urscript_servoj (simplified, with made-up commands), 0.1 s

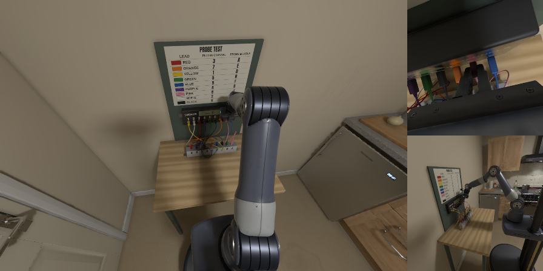R joints 10 43 69 7 43 -15, 679 -94 1067, 44 0 -90, 1 -100 0, 12. Torso joints 581. Base. Head -8 45. Camera 22 142 1609, 70 -10 -71, -14 -99 0
servoj([0.1806, 0.7561, 1.1963, 0.1225, 0.7455, -0.2573])
rq_move(227)
set_torso([0.581])
set_base([0.000, 0.000, 0.0000])
set_head([-0.1382, 0.7856])

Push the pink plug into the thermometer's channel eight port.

servoj([0.1816, 0.7556, 1.1989, 0.1224, 0.7448, -0.2580])
rq_move(192)
set_base([0.000, 0.000, -0.0001])
set_head([-0.1372, 0.7873])
